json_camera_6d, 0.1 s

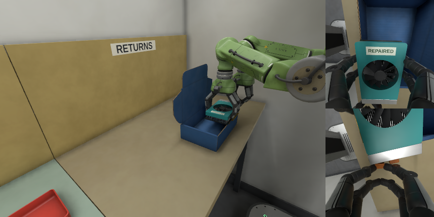R 378 -31 766, 7 90 42, -63 -29 72, 12, tips 17 -13 145, 18 15 145, -18 5 141, -18 -3 141. L 258 12 686, 7 91 41, -77 -21 60, 89, tips 19 54 147, 18 -51 147, -18 -51 146, -18 54 147. Base. Camera 1207, -7 -91 -41
{"right": {"position": [0.378, -0.031, 0.766], "rotation": [-0.773, 0.314, -0.550, -0.630, -0.287, 0.722], "gripper": 0.012, "thumb": [0.017, -0.013, 0.145], "index": [0.018, 0.015, 0.145], "middle": [-0.018, 0.005, 0.141], "ring": [-0.018, -0.003, 0.141]}, "left": {"position": [0.258, 0.012, 0.686], "rotation": [-0.634, 0.355, -0.687, -0.771, -0.212, 0.601], "gripper": 0.089, "thumb": [0.019, 0.054, 0.147], "index": [0.018, -0.051, 0.147], "middle": [-0.018, -0.051, 0.146], "ring": [-0.018, 0.054, 0.147]}, "base": [0.000, 0.000, 0.000]}

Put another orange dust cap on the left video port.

{"right": {"position": [0.373, -0.027, 0.761], "rotation": [-0.771, 0.311, -0.556, -0.634, -0.282, 0.720], "gripper": 0.000, "thumb": [0.018, 0.028, 0.115], "index": [0.018, -0.040, 0.095], "middle": [-0.018, -0.038, 0.101], "ring": [-0.018, 0.040, 0.100]}, "left": {"position": [0.259, 0.012, 0.687], "rotation": [-0.633, 0.354, -0.689, -0.772, -0.219, 0.597], "gripper": 0.074, "thumb": [0.019, 0.021, 0.144], "index": [0.016, -0.003, 0.137], "middle": [-0.020, -0.002, 0.136], "ring": [-0.020, 0.004, 0.138]}, "base": [0.000, 0.000, 0.000]}
